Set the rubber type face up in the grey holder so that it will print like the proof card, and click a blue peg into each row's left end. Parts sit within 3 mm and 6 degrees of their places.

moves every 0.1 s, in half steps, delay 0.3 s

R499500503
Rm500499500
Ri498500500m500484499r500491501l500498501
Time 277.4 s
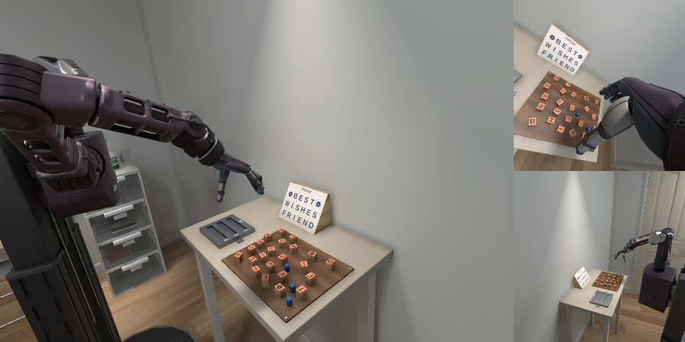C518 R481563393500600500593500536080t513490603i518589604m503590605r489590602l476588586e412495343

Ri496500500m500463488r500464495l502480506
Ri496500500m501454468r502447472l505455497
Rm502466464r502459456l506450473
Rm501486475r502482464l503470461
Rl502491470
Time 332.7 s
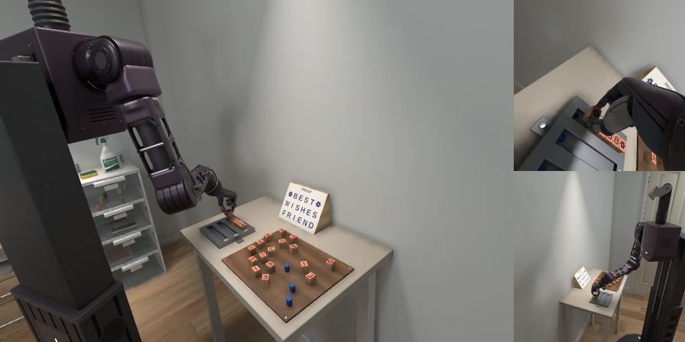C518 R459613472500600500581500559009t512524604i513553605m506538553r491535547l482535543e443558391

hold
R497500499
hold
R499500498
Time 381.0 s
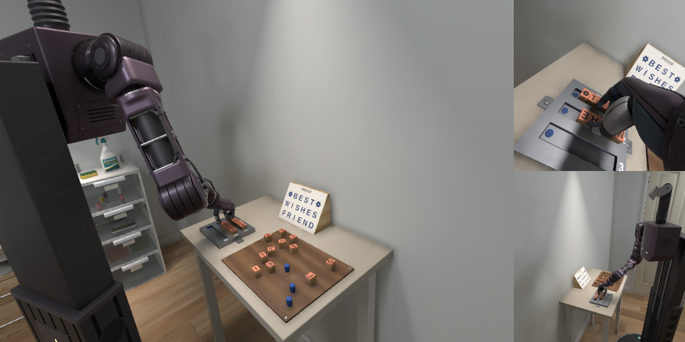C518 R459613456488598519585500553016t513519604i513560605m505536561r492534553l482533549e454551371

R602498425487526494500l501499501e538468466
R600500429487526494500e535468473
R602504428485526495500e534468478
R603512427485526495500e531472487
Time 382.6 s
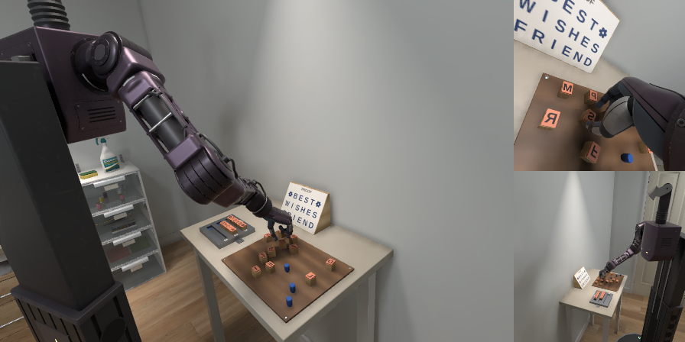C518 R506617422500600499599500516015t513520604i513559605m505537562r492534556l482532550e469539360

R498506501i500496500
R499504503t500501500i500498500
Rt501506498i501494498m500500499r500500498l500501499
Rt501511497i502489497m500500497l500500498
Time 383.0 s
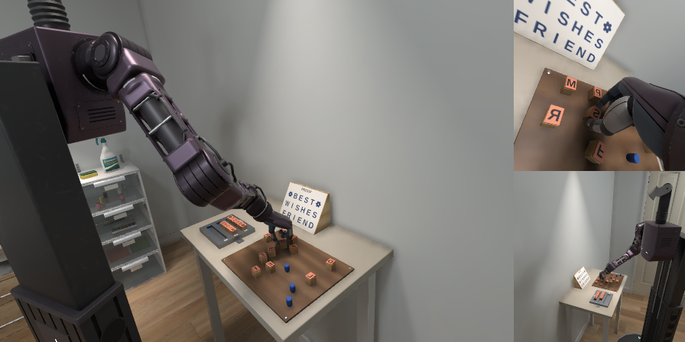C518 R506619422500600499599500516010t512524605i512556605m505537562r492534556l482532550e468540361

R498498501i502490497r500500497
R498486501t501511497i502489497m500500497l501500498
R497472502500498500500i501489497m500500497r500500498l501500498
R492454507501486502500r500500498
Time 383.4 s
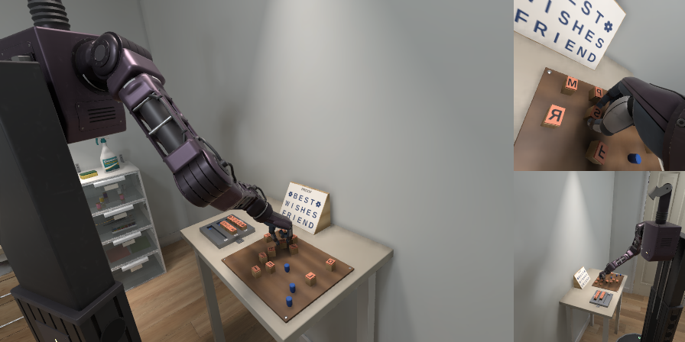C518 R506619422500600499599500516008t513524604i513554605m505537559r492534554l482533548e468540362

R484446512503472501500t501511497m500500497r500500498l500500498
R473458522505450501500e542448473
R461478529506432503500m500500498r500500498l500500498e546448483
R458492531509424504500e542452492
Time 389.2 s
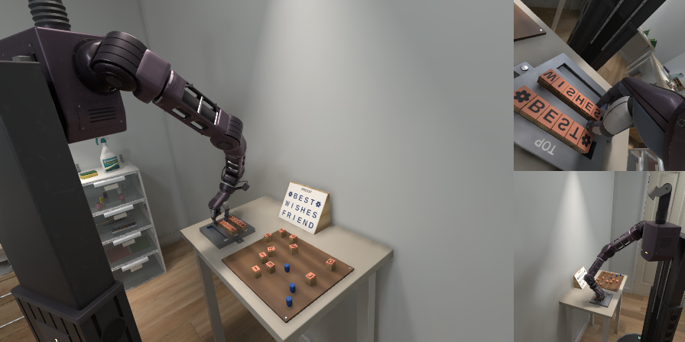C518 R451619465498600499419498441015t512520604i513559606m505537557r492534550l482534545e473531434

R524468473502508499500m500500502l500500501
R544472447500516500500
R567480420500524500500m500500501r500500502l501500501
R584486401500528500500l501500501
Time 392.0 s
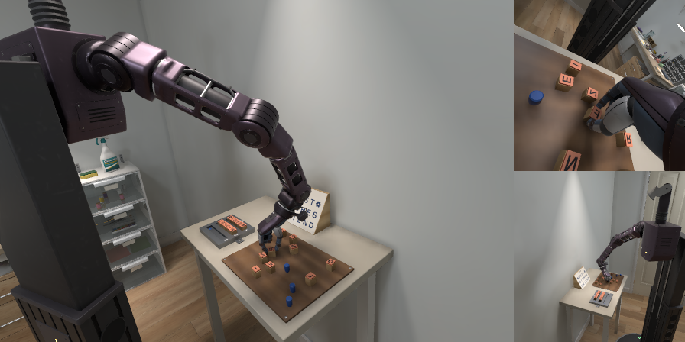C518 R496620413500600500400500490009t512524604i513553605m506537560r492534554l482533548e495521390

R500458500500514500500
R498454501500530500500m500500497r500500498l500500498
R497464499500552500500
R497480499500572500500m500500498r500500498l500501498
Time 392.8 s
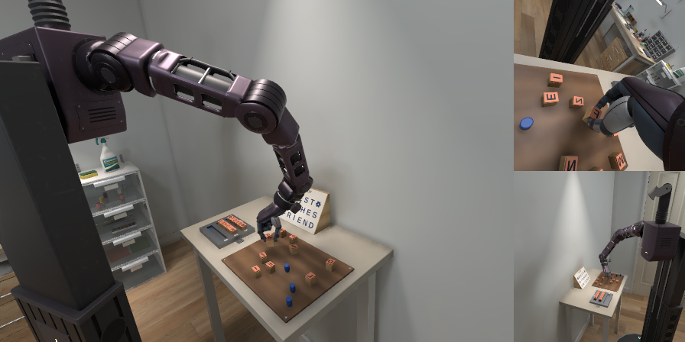C518 R496610413500600500408500539009t512523605i513553606m506537554r492534549l482534544e499510378

R456500532502582499500
R440500541503582501500r499501499l500501499
R436500541500572500500
R442500536500562500500
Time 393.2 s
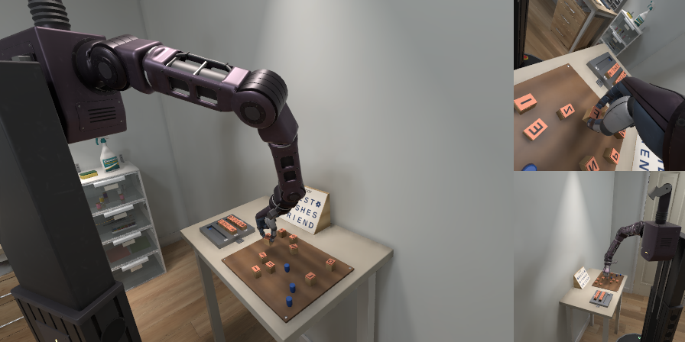C518 R493610416500600500439500579009t512523605i513553606m506538553r492535547l482534543e499507370

R446500535500562500500e434566434
R443502537500570500500e404590428
R436500541499578498500e377608439
R435498544501582497500e356614462
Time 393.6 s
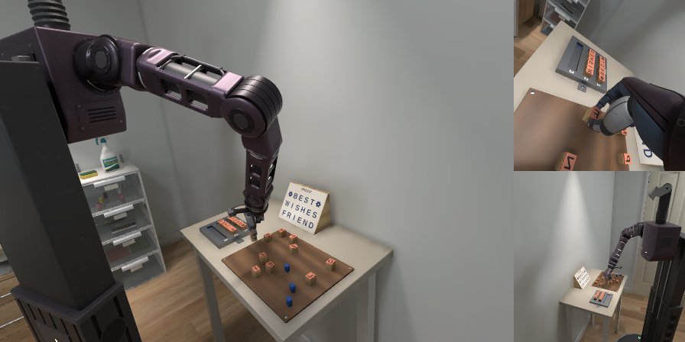C518 R481610424500600500485500599009t512523605i513553606m506538553r491535547l482535543e490515360

R433502548501584497500e335616489
R431508549501584497500e322610519
R436512548501578497500e330590545
R449512540501560497500
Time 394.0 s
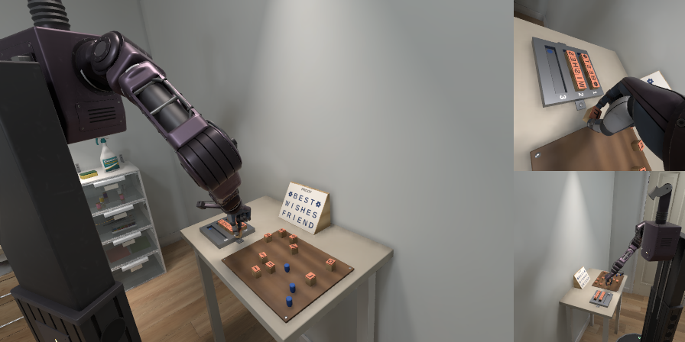C518 R468610432499600499540501592009t512523605i513553606m506538553r491535547l482535543e462538351

R466510529501538497500
R486506515502518499500
hold
hold
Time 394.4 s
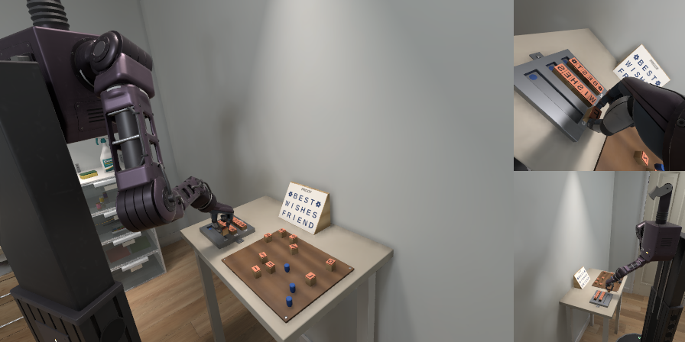C518 R456612440500600499578501562009t512523605i513553606m506538553r491535547l482535543e435551360

R497500502
R497504502
R498516504501500497500
R499526503501502497500
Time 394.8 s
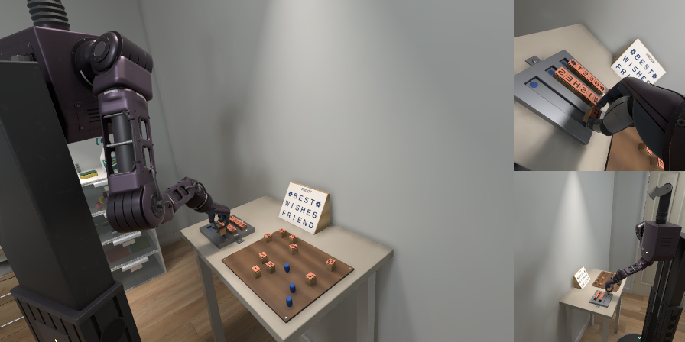C518 R456612440500600500581500558009t512523605i513553606m506538553r491535547l482535543e433552361

R499528503
R501522502
R500514500
R502508499
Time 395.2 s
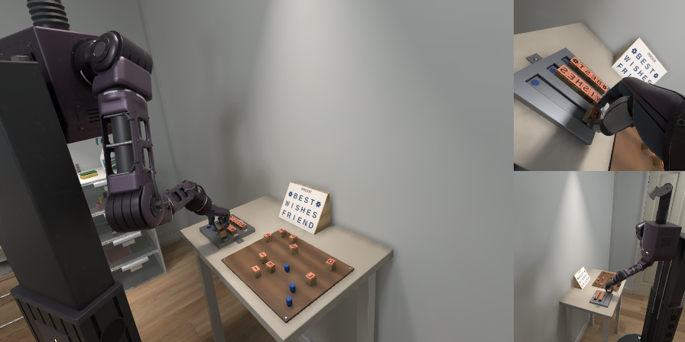C518 R455616441501600500582499558009t512523605i513553606m506538553r491535547l482535543e432552362

hold
hold
hold
hold
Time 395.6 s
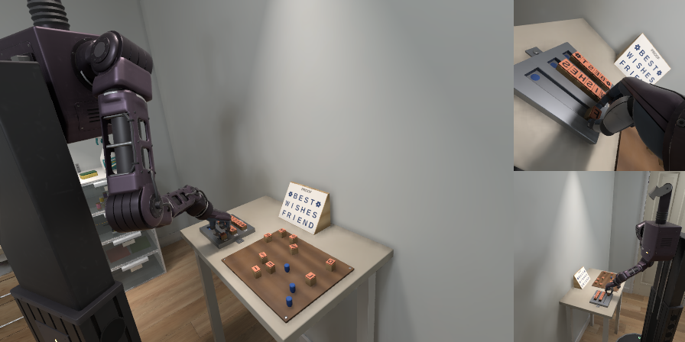C518 R456619440501600501582499558009t513523605i513553606m506538553r491535547l482535543e432552362

hold
R501502502
hold
hold
Rt501511497i501490497r500501500
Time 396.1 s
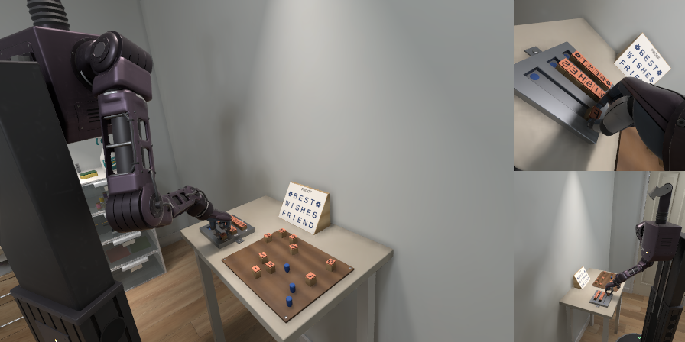C518 R456619440501600501582499558009t513523605i513553606m506538553r491535547l482535543e432552362

Rt501505499i501496499
Rt500499500i500501500r500499500
Rt500498500i500503500r500499500
Rt500496500i500504500
R499500503t500495500i500506500m500499503r500500502l500499501
Rt500497500m500499506r500499503l501498505
Rt499500500i500502500m500498506r500499506l500499503
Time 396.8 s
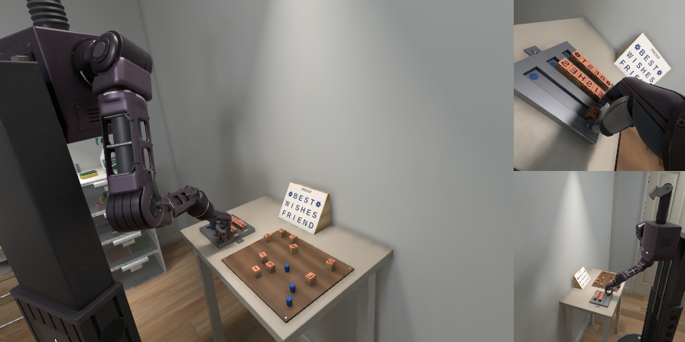C518 R456619440501600500582499558013t513521605i513555606m506538553r491535547l482535543e432552362

Rt500501500m500500505l501498503
R499490503i499501500m500500504l501499503
R499478503498500501500r500500502
R515470498498502501500r500500502
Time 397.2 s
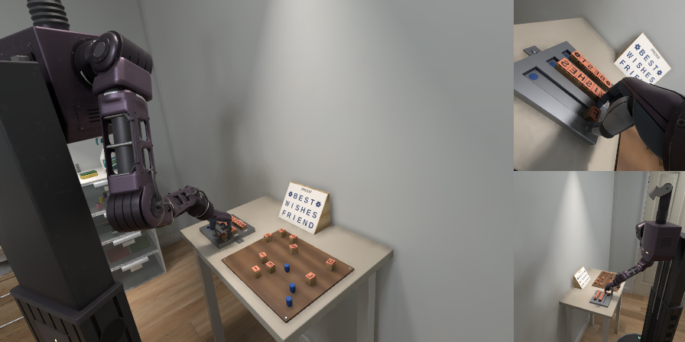C518 R456619440501600501582499558017t513518605i513559606m506536559r492534551l482534546e432553363

R538470494498504501500l500500501
R574476488500506500500r500500501l500500501e555490487
R607484482500508500500e575484490
R629496479500510500500e580482495
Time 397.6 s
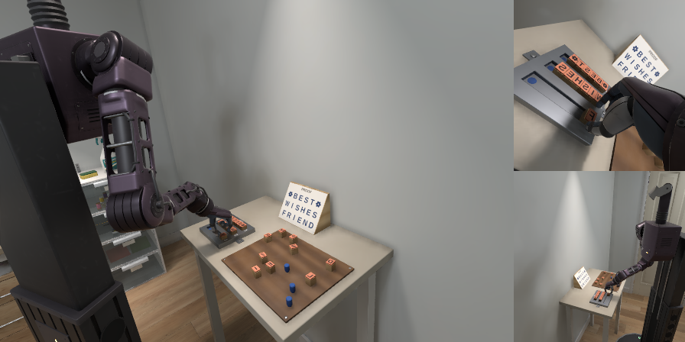C518 R458615440501600500582500557017t513519605i512560606m506536562r492534554l482533549e434552361

R632510477500512500500e575482503
R609514481500510500500
R575512487500506500500
R540506493
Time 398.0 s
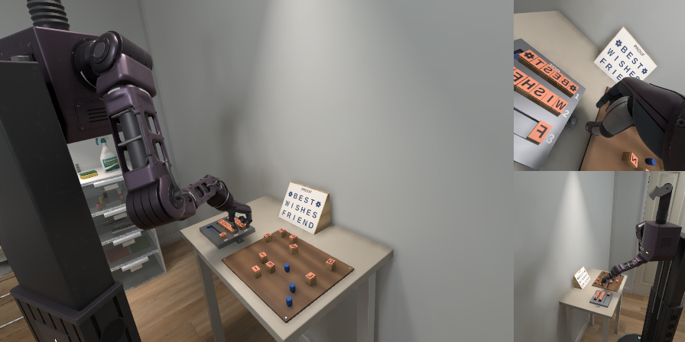C518 R481612436500600500586500552017t513519605i512560606m506536562r492534555l482533550e450548360

R513502499
hold
R498500501
R498500501500502500500
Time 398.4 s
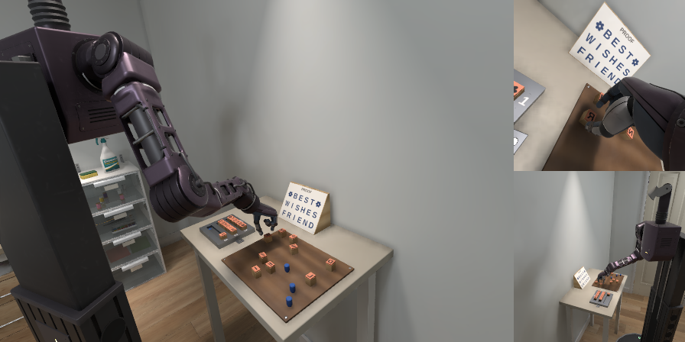C518 R495615433500600500587500548017t513519605i512560606m506536562r492534555l482533550e456547361

R498506501
R497516502t500503500i500496500
R496520500t500506500i501494500
R497520499i501493500
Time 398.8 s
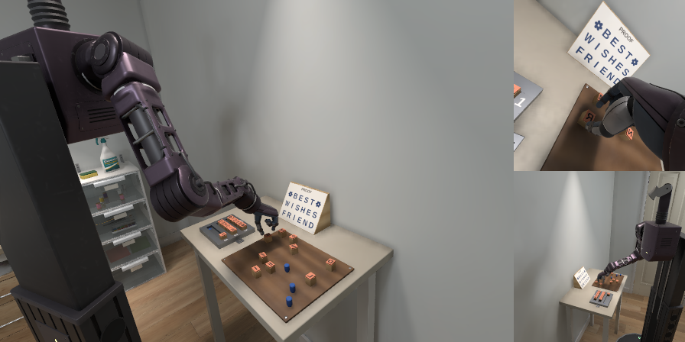C518 R495616433500600500588500548017t513519605i512560606m506536562r492534555l482533550e455547361

R498514501t500505500i501494500
R499508503t500501499i500497499
R499504503t500506498i500493498
R498504501t501511497i501490497m500500498r500500498l500500498
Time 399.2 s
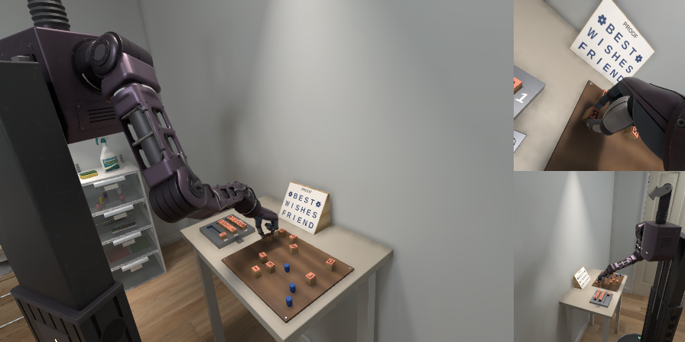C518 R495619433500600500588500548010t513523605i513555606m506536562r492534555l482533550e454548363

Rt501513496i502488496m500500497l501500498
Rt501512497r500500497
R498492501t501512497m500500497l501500498
R498478501r500500498
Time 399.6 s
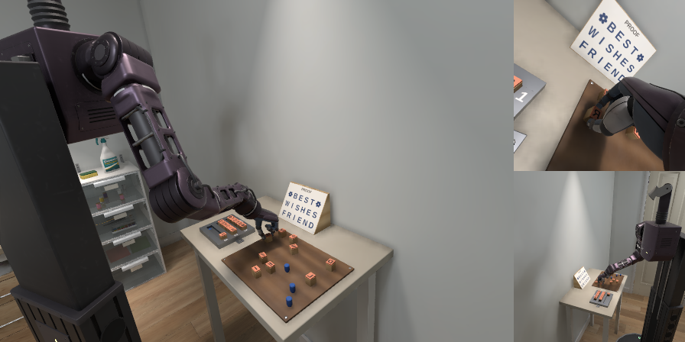C518 R495619433500600500588500548008t513524604i513554605m506536560r492534554l482533548e454548363

R487462505499498498500m500500497r500500498l500500498
R468452509
R438460517500494500500m500500497r500500498l500500498
R413478525500492500500e466510497
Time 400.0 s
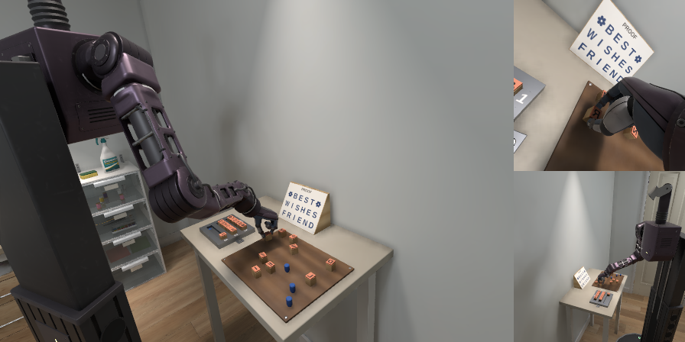C518 R493614433500600500588500548008t513524604i513554605m506536556r492534551l483533546e454548361

R397492529500492500500r500501498l500501499e452516505
R393498531500492500500m500501499l500501499e444518511
R392504532500490500500
R393510531500490500500
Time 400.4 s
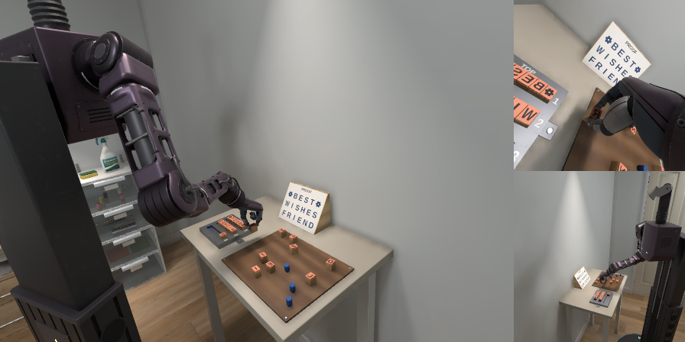C518 R478610437500600500585500552008t513524604i513554605m506536554r492534549l482533544e447549360

R411514526500492500500m500501499r500501499l500501499
R437514518500494500500
R465508511
R487504505
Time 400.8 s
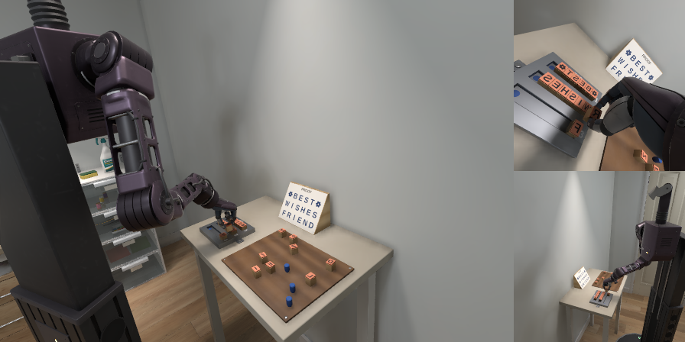C518 R457611443501600500582499557009t513524604i513554605m506538553r492535548l482534543e434553363

hold
hold
R500512500
R498524501
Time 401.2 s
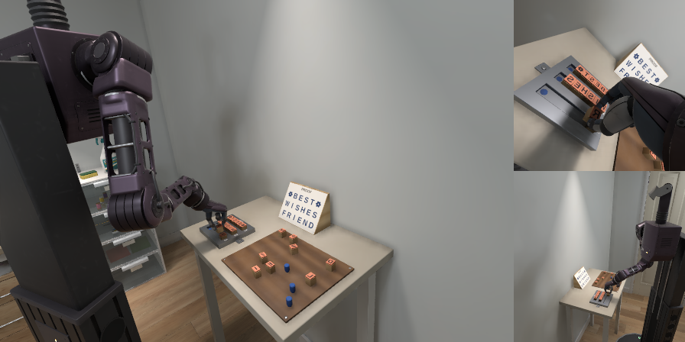C518 R453613445501600500581500558009t513524604i513554605m506538552r492535548l482534543e431553364

R498528501
R500526500
R502518499
R502510499
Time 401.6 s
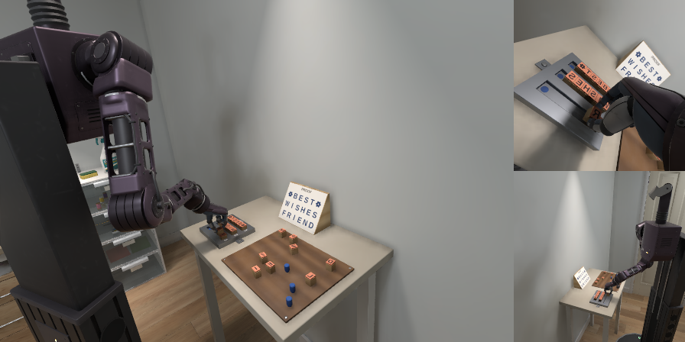C518 R453616445501600500581500558009t513524604i513554605m506538552r492535548l482534543e431554365

hold
hold
Rt501509498i501491498r500501499
Rt500503499i500497499r500501500
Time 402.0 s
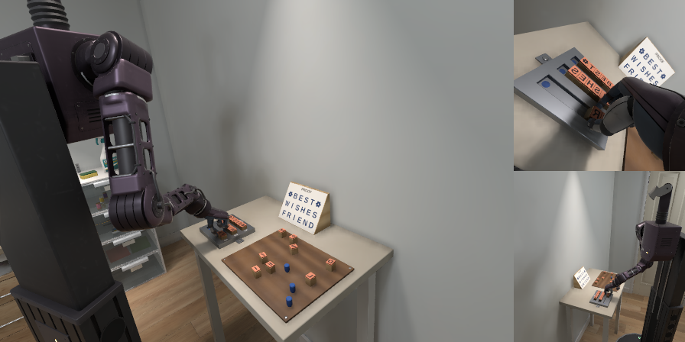C518 R453619444500600500581500558010t513524604i513554605m506538552r492536547l482534543e431554366

Rt500499500i500501500r500499500
Rt500497500i500503500r500499500
Rt500496500i500504500
hold
Ri500503500m500499503r500500502l500500501
Rm500498506r500499505l500499504
R498498501m500498506
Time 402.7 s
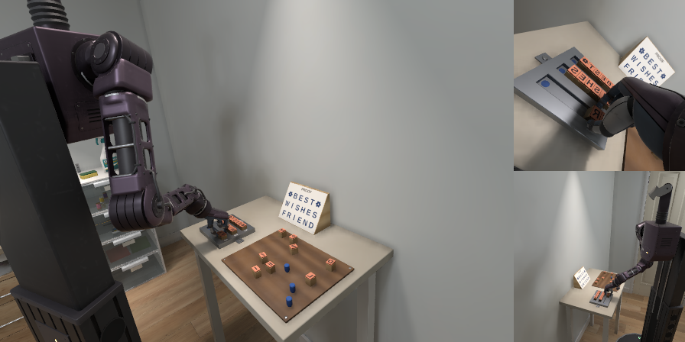C518 R453619444501600500581500558016t513519604i513558605m506538552r492535547l482534543e431554366

R498486501m499500505e511498496
R502474499498498501500m499501504r500500502l501499503e515496489
R511470487498488501500e531488473
R520472470500474500500m500500502r500500502e554474453
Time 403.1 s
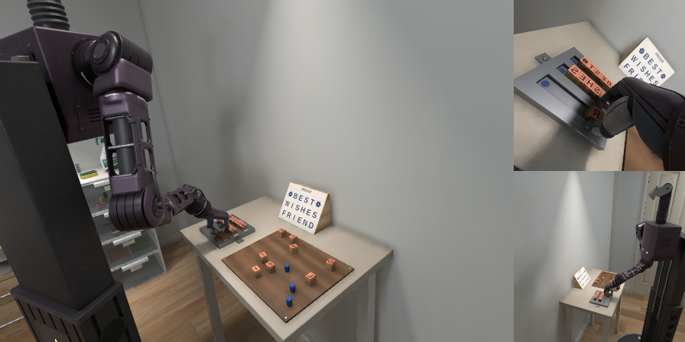C518 R453619444501600500581500558016t513519604i513560605m506536559r492534552l482533546e432554365

R534476446500456500500l500500501e595448429
R544482429500440500500r499500502l500500501e628420422
R550490418501432502500l500500501e643398432
R550496418501430502500r500500501
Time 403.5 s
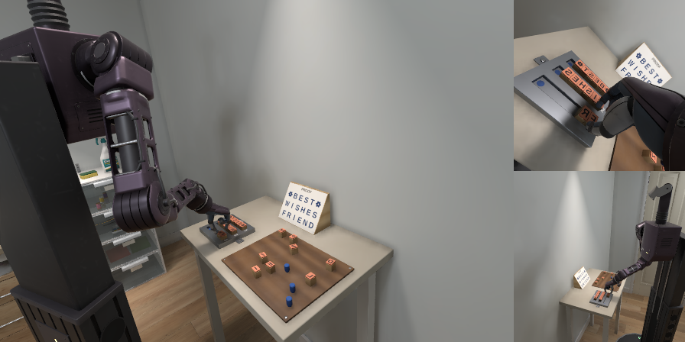C518 R456613440500600500573500568017t513519604i513560605m505536562r492534554l483533549e443548356

R551500416500430500500
R552500417500430500500
R552502417498430501500
R552504417498428501500
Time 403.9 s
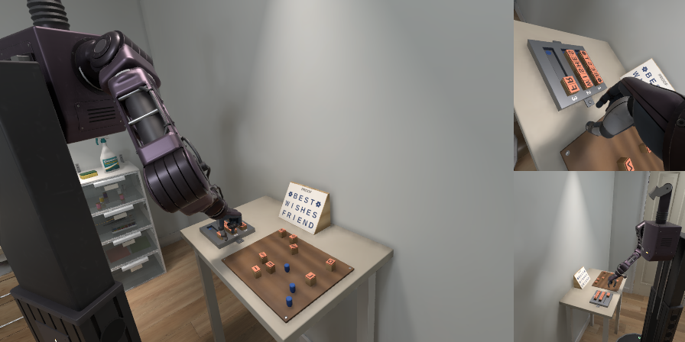C518 R468611420500600500527500596017t513519604i513560605m505536562r492534555l482533550e470527345

R550512418500430500500
R549516421500432500500
R537514435498446501500
R524510457498466501500
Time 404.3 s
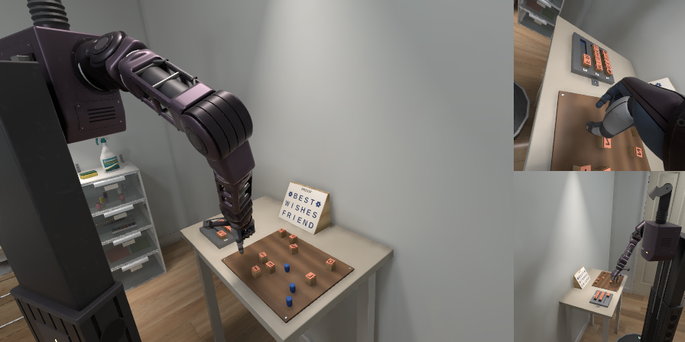C518 R477612405500600500483500599017t513519604i513560605m505536562r492534555l482533550e485511348

R510506481498482501500
hold
R498498501
hold
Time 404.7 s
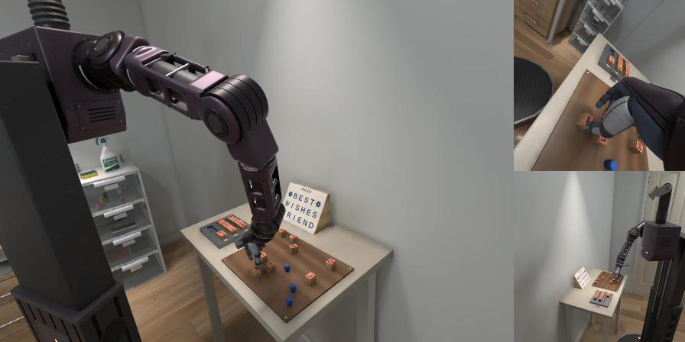C518 R485615393500600500451500587017t513519604i513560605m505536562r492534556l482533550e488510352

hold
R498500504
hold
R498504504
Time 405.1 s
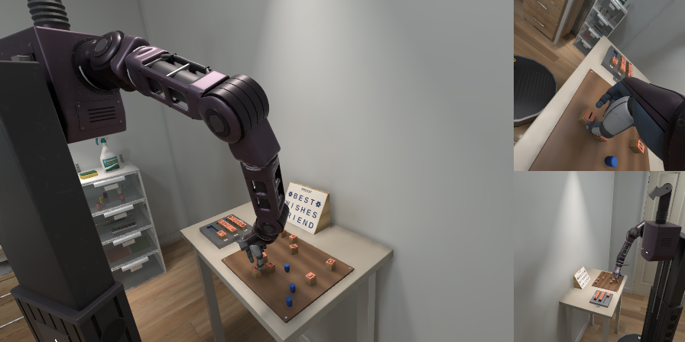C518 R485615392500600499450500587017t513519604i513560605m505536562r492534556l482533550e488509352

R499514503
R498520501t500505500i500495500
R498520501
R498514501i500495500
R497508502t500504500i500495500
